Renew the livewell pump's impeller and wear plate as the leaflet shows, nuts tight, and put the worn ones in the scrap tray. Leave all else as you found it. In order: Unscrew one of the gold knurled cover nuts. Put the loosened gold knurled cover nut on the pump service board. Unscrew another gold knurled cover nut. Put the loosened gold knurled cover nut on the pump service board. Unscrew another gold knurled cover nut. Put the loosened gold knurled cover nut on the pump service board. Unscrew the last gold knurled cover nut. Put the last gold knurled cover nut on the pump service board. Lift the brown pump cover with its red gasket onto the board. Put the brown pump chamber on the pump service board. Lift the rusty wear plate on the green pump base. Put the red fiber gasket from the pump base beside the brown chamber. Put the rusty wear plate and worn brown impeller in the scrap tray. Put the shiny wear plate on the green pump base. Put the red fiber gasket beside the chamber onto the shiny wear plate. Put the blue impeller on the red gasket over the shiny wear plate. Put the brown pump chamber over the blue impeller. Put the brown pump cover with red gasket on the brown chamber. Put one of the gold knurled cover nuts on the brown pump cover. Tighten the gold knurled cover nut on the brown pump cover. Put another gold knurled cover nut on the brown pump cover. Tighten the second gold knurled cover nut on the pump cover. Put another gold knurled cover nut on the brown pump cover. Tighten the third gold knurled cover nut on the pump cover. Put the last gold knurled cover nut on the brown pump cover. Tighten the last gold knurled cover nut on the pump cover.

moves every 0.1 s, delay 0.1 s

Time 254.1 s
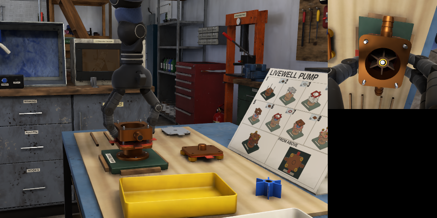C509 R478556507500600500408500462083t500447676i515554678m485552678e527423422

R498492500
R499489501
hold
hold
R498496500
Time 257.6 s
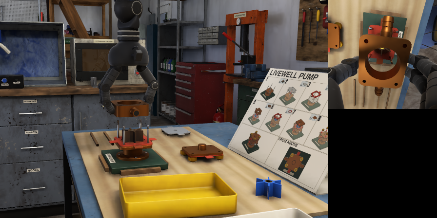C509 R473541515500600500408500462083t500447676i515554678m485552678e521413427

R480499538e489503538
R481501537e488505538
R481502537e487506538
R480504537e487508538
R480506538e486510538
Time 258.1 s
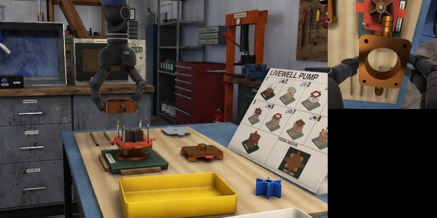C509 R463544536500600499408500462083t500447676i515554678m485552678e513416448

R481508537e485511537
R481510536e485513536
R482512535e485514535
R483516533e485517534
R484520531e486520533
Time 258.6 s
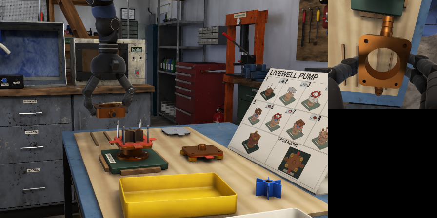C509 R453553555500600499408499462083t500447676i515554678m485552678e504423469

R486526526e488522530
R489529520e491524525
R493530512e495523518
R497526504e499520511
R499517499e502515505
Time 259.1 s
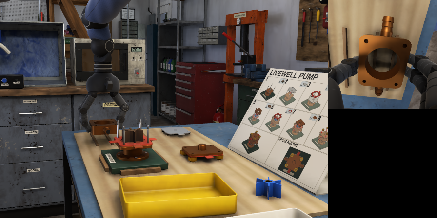C509 R448570565500600499408500462083t500447676i515554678m485552678e500435481

R499507499e502509502
R500500499e501503500
R500499499e501503500
Re501502500
R499497499500501500500
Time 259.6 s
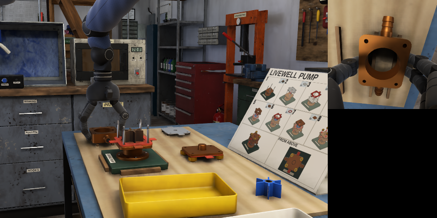C509 R448574564500600500408500462083t500447676i515554678m485552678e500438482

hold
hold
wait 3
R500496499
hold
hold
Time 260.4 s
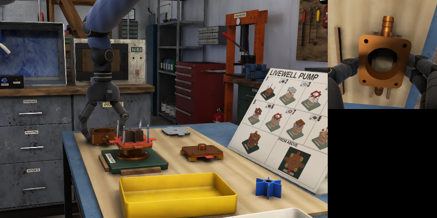C509 R448574564500600500407500463083t500447676i515554678m485552678e501438482

hold
Rt500533494i500473497m500475497
R499498499t500514499i500488500m500489500
Rt500499500i500501500m500501500
Rt500498500i500502500m500502500
Rt500498500i500503500m500503500
Rt500497500i500504500m500504500
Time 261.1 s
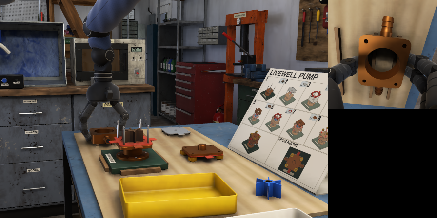C509 R448574564499600500407499463088t500444676i515556678m485554678e501438481

R499498500t500490500i500509500m500510500
R499494500t500482500i500517500m500517500
R499479500t500477500i500522500m500522500
R499467500t500485500m500518500e497478492
R499474500t500489500
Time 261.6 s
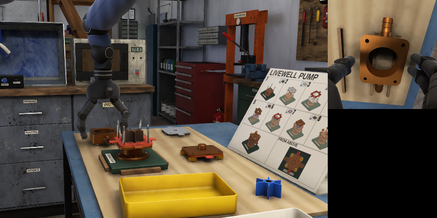C509 R448568564500600500407500463131t500423677i515577678m485575678e500433479

hold
Rt500498500
R499500500t500501500
hold
hold
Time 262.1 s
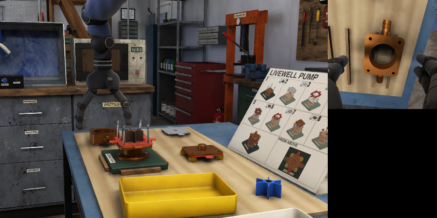C509 R448564564500600500407500463142t500417677i515581678m485582678e500431479

R502488492500510500500t500492500i500509500m500508500
R507477484500521500500t500491500m500509500
R512469475500525500500
R514467468500525500500
R516468464500526500500e521486461
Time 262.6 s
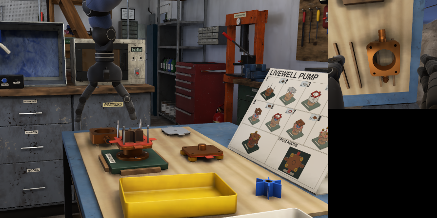C509 R452554556500600500400500492152t500408677i515590678m485591678e507427467

R517472462500528500500e520488460
R518477461499529500500e519489459
R519481459499529500500e512479458
R520485458499529501500e511480456
R520489457499529501500e516492454
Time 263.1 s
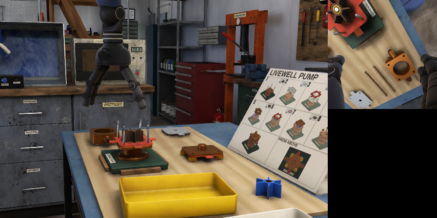C509 R463541535501600501410500544152t500408677i515590678m485591678e517417443

R521495456499528500500e519503454
R521501456499527500500e519508455
R519509458499527500500e519513458
R517516462499526500500e517517464
R511521475499525500500e514519477
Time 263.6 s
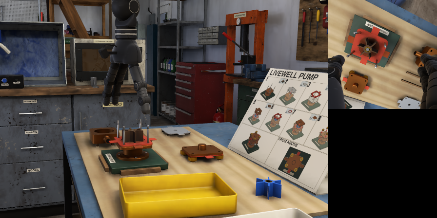C509 R475542511500600501445499583152t500408677i515590678m485591678e527422420

R506522487499522500500e511520490
R501517495499513500500e507515498
R499510499
R498504500
R498500500500500500500
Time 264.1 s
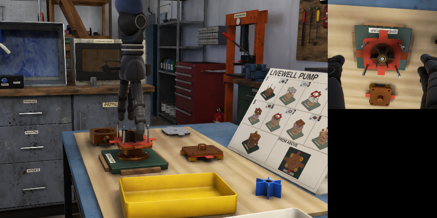C509 R478552506500600500469500595152t500408677i515590678m485591678e530428418

hold
hold
R499499501
hold
R499499502
R498499502
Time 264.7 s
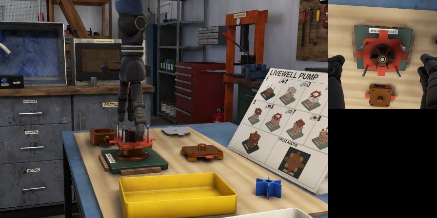C509 R478552506500600500469500595152t500408677i515590678m485591678e530428418

hold
hold
hold
R499510500
R499522500
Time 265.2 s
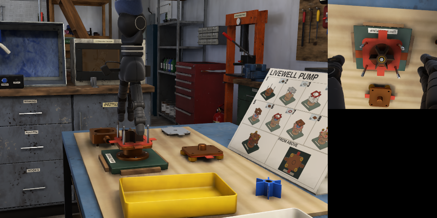C509 R478553506500600500469500595152t500408677i515590678m485591678e530430419

R499526500
R499523500e504515505
R498515500
R498508500
R498504500
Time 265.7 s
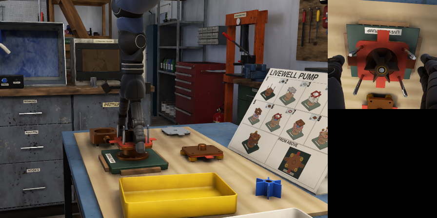C509 R478564506499600500469500595152t500408677i515590678m485591678e532437422

R499503501
hold
hold
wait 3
R498499499
hold
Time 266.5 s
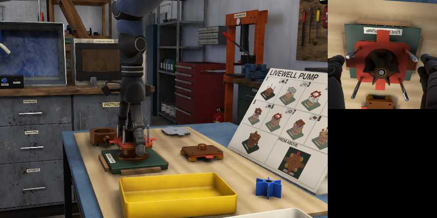C509 R478565506499600500469500595152t500408677i515590678m485591678e532437422

hold
hold
Rt500508500i500492500m500491500
R499499501t500512500i500488500m500488500
Rt500511500i500489500m500489500
Rt500500501i500501500m500501500
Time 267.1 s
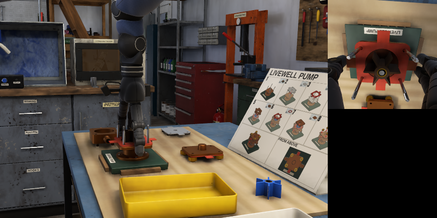C509 R478565506499600500469500595140t500417677i515579678m485580678e532437422

Rt500501502i500501501m500501501
Rt500506503i500497502m500497502
Rt500509502i500494502m500494502
Rt500509501i500493501m500493501
Rt500509501
hold
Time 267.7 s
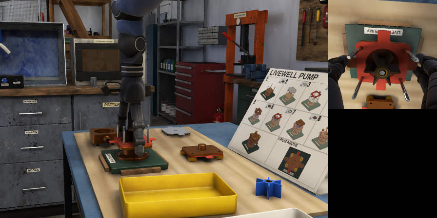C509 R478565506499600500469500595138t500418677i515579679m485579679e532438422

Rt500509502
hold
R498498501500499499500
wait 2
R499498501500500500500
hold
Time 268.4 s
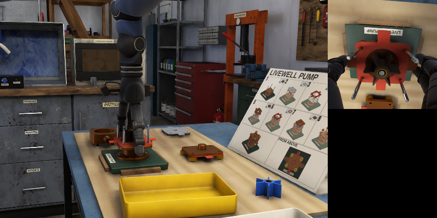C509 R478565506500600500468500595138t500418678i515579679m485579679e532437422

hold
hold
R499497500
R499496500
R498495501
R498495501
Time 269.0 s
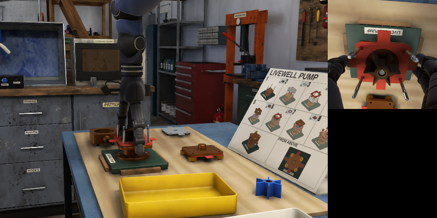C509 R478564506500600500468500595138t500418678i515579679m485579679e532437422

R499494501
R499492501
R498491500
R498490500
R499489501
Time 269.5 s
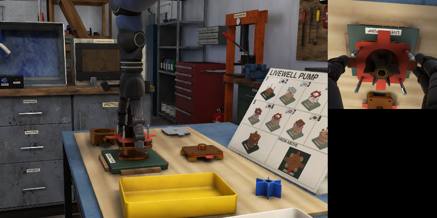C509 R478561506500600500468500595138t500418678i515579679m485579679e532435421

R499488501
R499486500
R498485500
R498485501
R499484501e497490495
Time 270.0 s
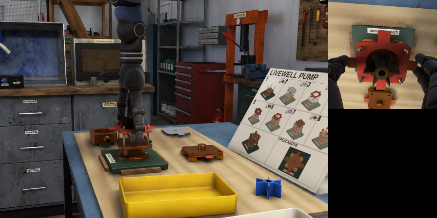C509 R478555506500600500468500595138t500418678i515579679m485579679e531431419

R499485501e497490495
R498488500
R499492500
R499496501
hold
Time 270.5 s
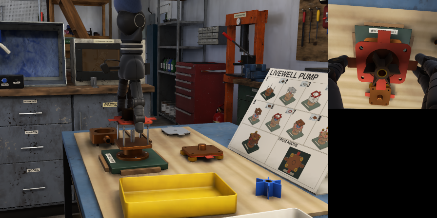C509 R478550506500600500468500595138t500418678i515579679m485579679e530427418

hold
hold
R498498499500495500500
R499498498500491500500
R499499499500489500500
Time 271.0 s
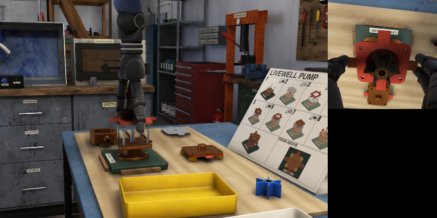C509 R478550506500600500462500592138t500418678i515579679m485579679e530427418

R498499500500490500500
R498500501500494500500
R499500501
R499500500
hold
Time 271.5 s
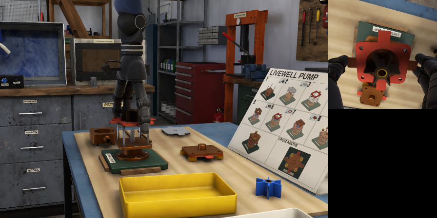C509 R478551506500600500453500588138t500418678i515579679m485579679e530428418

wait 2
Rt500508502i500496501m500496501
R498499501t500503501i500498501m500498501
Rt500499500i500501500m500501500
Rt500498500i500502500m500502500
R499497500t500497500i500503500m500503500
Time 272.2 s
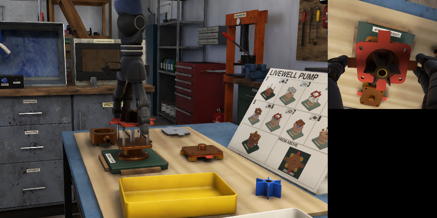C509 R478551506500600500453500588142t500417677i515581679m485581679e530428418

R499494500t500496500i500504500m500504500
R499483500t500492500i500507500m500507500e496488495
R498474501i500506500
R498479501t500497499i500504499m500504499
Rt500500499
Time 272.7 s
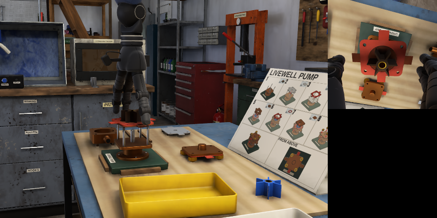C509 R478543506500600501453499588152t500408677i515589679m485589679e528422415

Ri500501499
Ri500501500m500501500
Ri500501500
hold
R498498500500489500500t500505500i500495500m500495500
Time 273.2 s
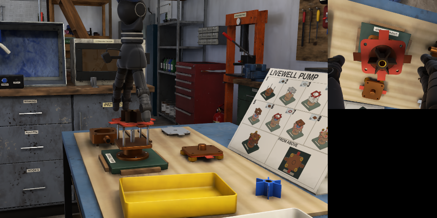C509 R478543506500600500453500588152t500408676i515591678m485591678e528422416

R498496500500469500500
R498494500500456499500t500505500i500495500m500496500e495490499
R498493501500453499500t500504500i500495500m500496500e494487499
R498493501499453500500t500504502i500496501m500496501e495489499
R499494500499453500500t500499500i500499500m500500499e496492498
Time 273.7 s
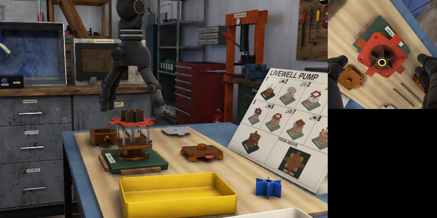C509 R478541506500600500405500531144t500416677i515582678m485583679e526417415

R500494500500452500500t500505501i500496501m500496501e496491497
R499494500500452500500t500518503i500485503m500486503e496491497
R499496500500454499500t500502500i500499500m500498500e497493498
R498501501500471499500t500509501i500492501m500491501e499498500
R498504501500489500500t500490497i500508498m500507498
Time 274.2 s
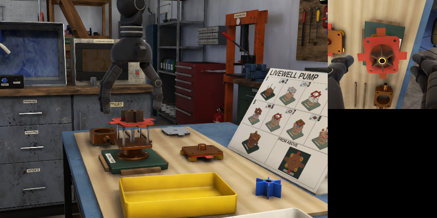C509 R478540505500600500411500454128t500424679i515575680m485575680e523412415

R499504500
hold
Rt500497499i500503499
hold
hold
hold
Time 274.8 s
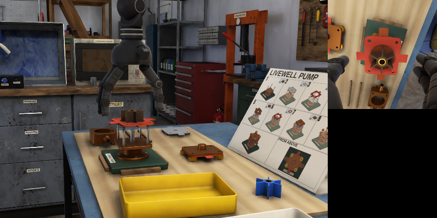C509 R478541505500600500412500452142t500417677i515581678m485581678e524413415

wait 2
R498514501
R498527501
R499523501
R499511501
R497504500
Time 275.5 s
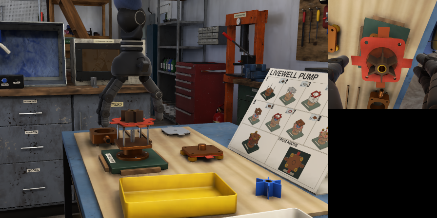C509 R478549506500600500412500452142t500417677i515581678m485581678e526419418

R497502499
hold
R499500501
hold
hold
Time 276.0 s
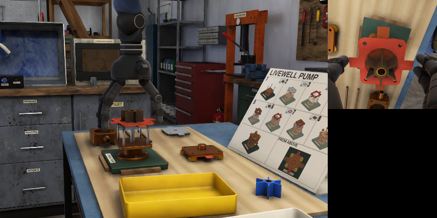C509 R478551506500600500412500452142t500417677i515581678m485581678e526420419

Rt500506500i500496500m500497500
R499499500t500507500i500489500m500489500
Ri500489500m500489500
Ri500496500m500497500
Rt500498501i500501500
Rt500502501i500499500m500499500
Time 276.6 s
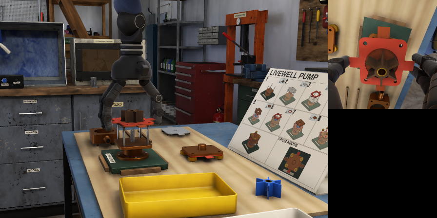C509 R478551505500600500412500452128t500422676i515572678m485573678e526420419

Rt500505502i500496501m500496501
Rt500507501i500494501m500494501
Ri500494501m500494501
R498498500
R498497500i500495500
R499495500t500506501m500495500
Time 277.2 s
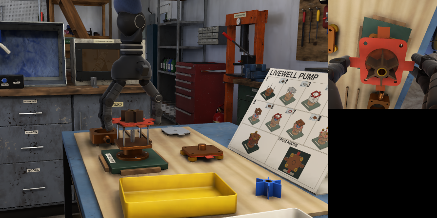C509 R478551505500600500412500452125t500423677i515571679m485572679e526420419

R499494501
R499492501e498494497
R498490500
R498489500
R499488501
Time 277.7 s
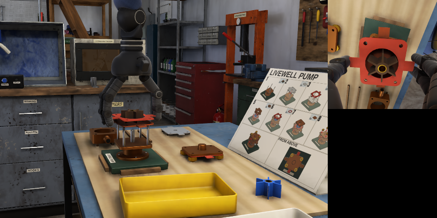C509 R478547505500600500412500452125t500423677i515570678m485571678e525416417

R499486501
R498486500
R498491500
hold
hold
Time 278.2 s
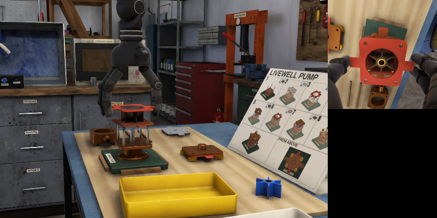C509 R478542505500600500412500452125t500423677i515570678m485571678e524414416

hold
R499496500
R498493502
R492490513500502500500
R486489526500503500500e491494524
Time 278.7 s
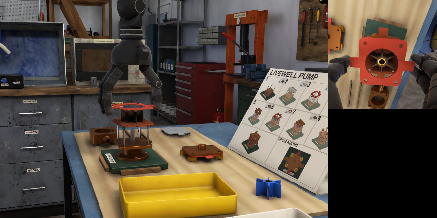C509 R478540506500600500412500453125t500423677i515570678m485571678e523413417

R480493539500503500500e488496539
R476499547500503499500e487502548
R474505549500503500500e486508552
R474507549500503500500e486510550
R475509548501503500500e485512549
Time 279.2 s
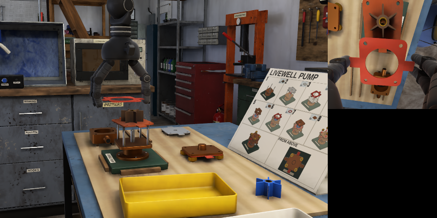C509 R466539529500600499409499458125t500423677i515570678m485571678e514413443

R475513547501503500500e484515548
R476517546501503500500e483518547
R477521545501503499500e482521546
R478527542501503499500e483525544
R481532537501503500500e485527539
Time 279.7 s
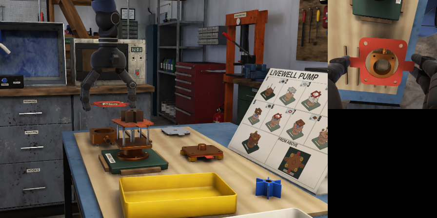C509 R453549554500600499407500464125t500423677i515570678m485571678e503422469

R487532525501503500500
R493528513
R497519504502501499500
R499510500
R499503499
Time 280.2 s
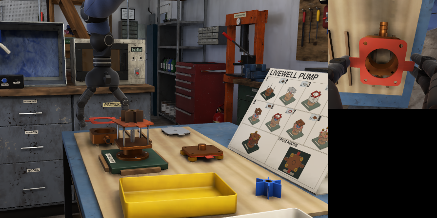C509 R448563563500600500406500467125t500423677i515570678m485571678e500432479

hold
R499499500
hold
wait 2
R499499499
R500499499
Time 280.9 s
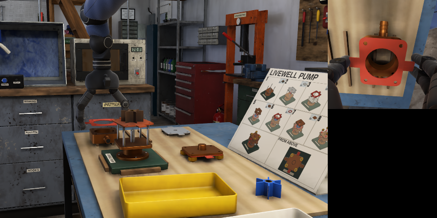C509 R448564563500600500406500467125t500423677i515570678m485571678e500432479

hold
hold
hold
R499508500
R499515500
R499514500
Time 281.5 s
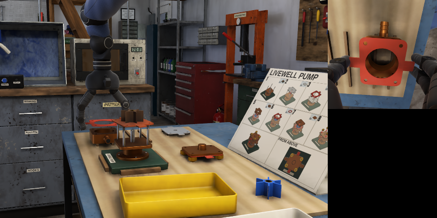C509 R448566563500600500406500467125t500423677i515570678m485571678e501435479

R499508499
R499504499
R499502500
R499502500
hold
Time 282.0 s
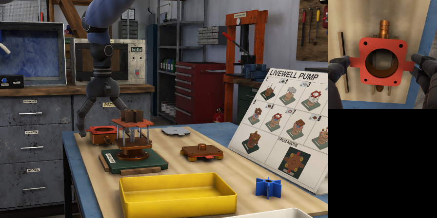C509 R448571563500600500406500467125t500423677i515570678m485571678e501437480

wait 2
Rt500503500i500498500m500498500
Rt500500499i500500501m500500501
Rt500499500i500501500m500501500
Rt500497500i500503500m500503500
R499498500t500496501i500504500m500504500
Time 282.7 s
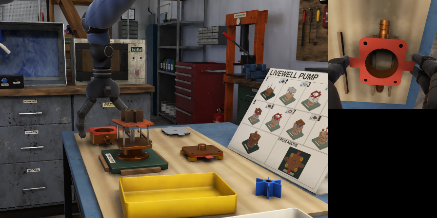C509 R448571563500600500406500467129t500421676i515572678m485573678e501437480

R499495500t500493500i500510500m500509500
R498486500t500491501i500512501m500512501
R498480500t500494501i500512500m500512500
R499485499t500494500i500509500m500508500
hold
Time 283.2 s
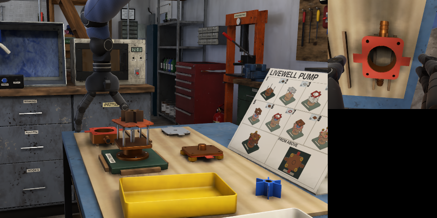C509 R448565563500600500406501467152t500410677i515589678m485589678e501433479

R499499500
hold
hold
hold
R502486493500509500500e505495491
R506473486500518500500e510488481
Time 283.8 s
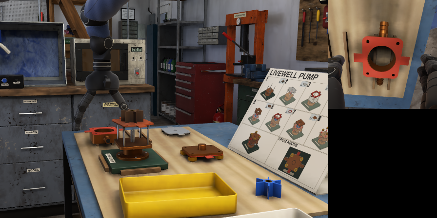C509 R448564563500600500405500469152t500408677i515591678m485590678e502432477

R510465479500522500500e514484473
R512462473500522500500e517483467
R515463469500523501500e519484462
R516466466499524501500
R517470463499524500500e513478460
